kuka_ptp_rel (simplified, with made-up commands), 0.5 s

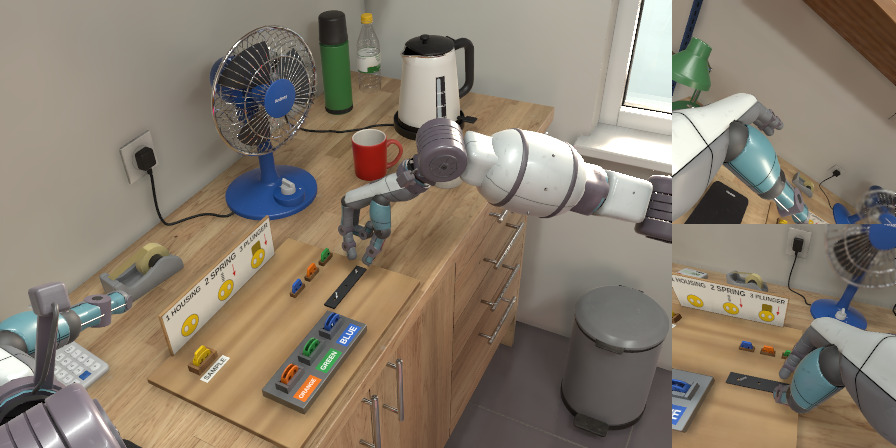R joints 50 51 -17 107 50 -74 49, 749 -361 65, 7 36 -93, 96 -28 -4, 3, tips 21 41 153, 24 75 155, 8 54 93. L joints 75 34 -5 104 60 -76 73, 814 240 457, 31 -87 -37, -94 -34 1, 119, tips 21 13 152, 30 -130 154, 6 -130 154. Torso joints 479. Camera 357 549 873, 35 -72 -60, -92 -38 -8

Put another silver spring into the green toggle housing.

R: PTP_REL {A1 -1.57, A2 0.20, A3 0.65, A4 -0.79, A5 0.42, A6 2.05, A7 -0.92}
R: GRIP(3.5)
L: PTP_REL {A1 0.01, A2 0.00, A3 0.00, A4 0.07, A5 -0.02, A6 -0.03, A7 0.05}
